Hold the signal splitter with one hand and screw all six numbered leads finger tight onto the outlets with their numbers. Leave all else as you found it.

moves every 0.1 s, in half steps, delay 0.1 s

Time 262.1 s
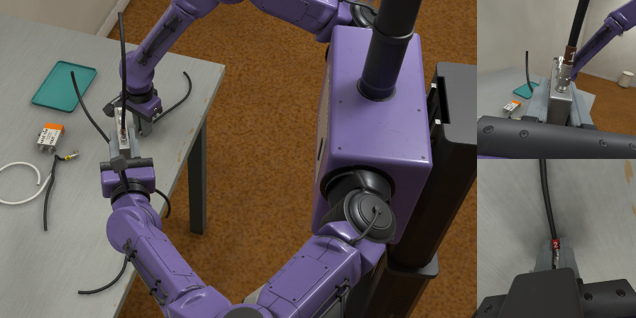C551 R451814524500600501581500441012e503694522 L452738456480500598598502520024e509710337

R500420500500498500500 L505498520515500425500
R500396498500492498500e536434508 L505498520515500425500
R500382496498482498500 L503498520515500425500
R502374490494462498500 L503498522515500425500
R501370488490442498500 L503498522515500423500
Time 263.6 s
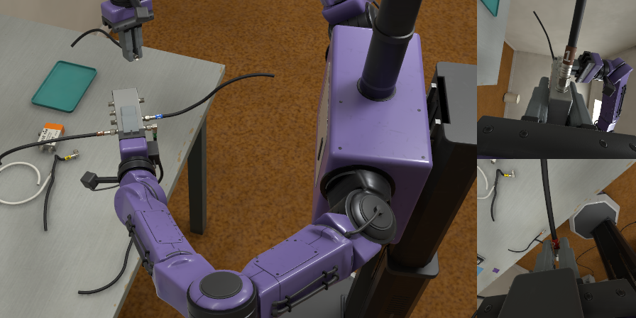C551 R451738510503598481574510567012e529667542 L453738469480500598501400500024e501704347

R481460387481408519500
R470482375481410521500
R460496370481412523500
R456502368481416523500
R454504370483430521500
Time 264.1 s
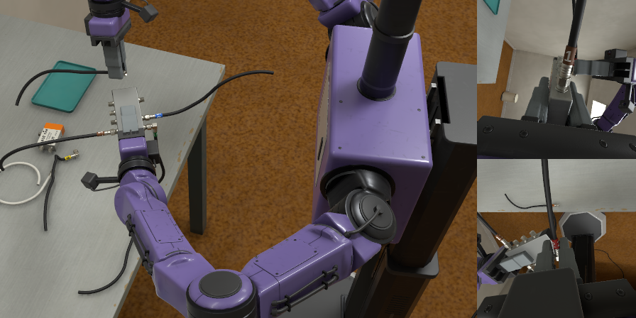C551 R446730484506596472513527595012e520672537 L453738469480500598500400500024e500704347

R456506376487448517500
R464504400492470510500
R475502427
R484502459
R493500482498500502500
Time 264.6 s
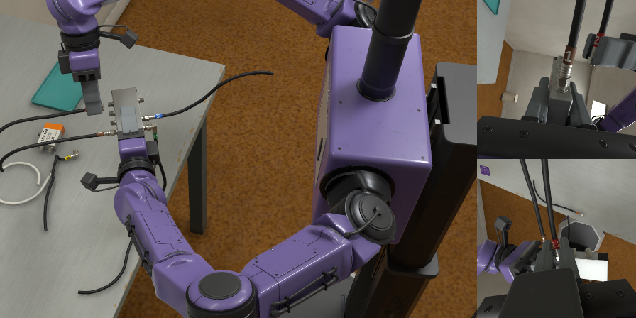C551 R438731462508594468481533592012e509681521 L453738468480500598500400500024e501704347

hold
hold
hold
hold
hold
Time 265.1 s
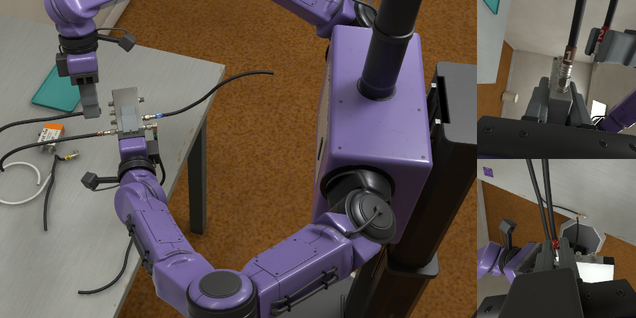C551 R438731461507594467481534592012e508682519 L453738469480500598500400500024e501704347

R502500500
R502502500
R502514500e496508510
R502528500498498500500
R502540500
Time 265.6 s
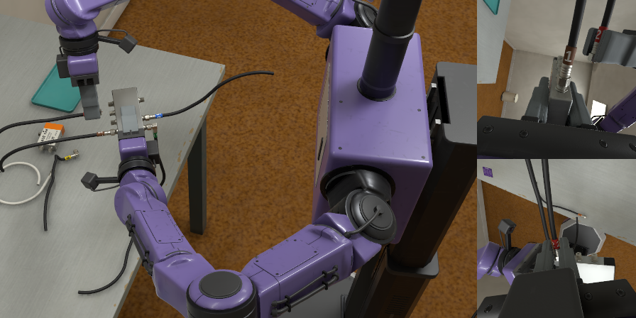C551 R438733461507594467481534592012e508682519 L453738469480500598500400500024e501704347

R502542502
R500530502500498500500
hold
R500504500
hold
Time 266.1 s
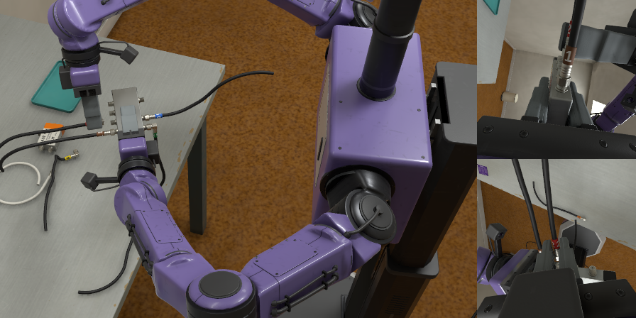C551 R438739461508594466480535592012e507685521 L453738469480500598500400500024e501704347

R502500500
hold
hold
R506500498500500502500
R512500497
R516500497
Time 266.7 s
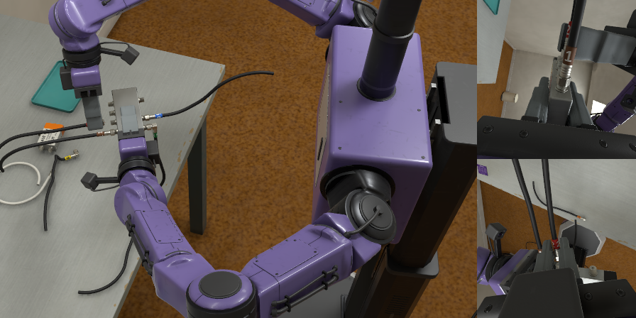C551 R438739461507594466479534592012e507684521 L453738469480500598500400500024e501704347

R516498501500500502500
R516500503
R516500503
hold
R506498502
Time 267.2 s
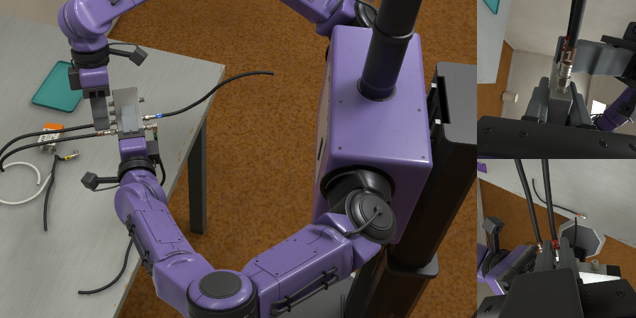C551 R442740461506594467479534592012e509682524 L453738469480500598500400500024e501704347

hold
hold
R498498500
R494498498
R492498498
R490498498
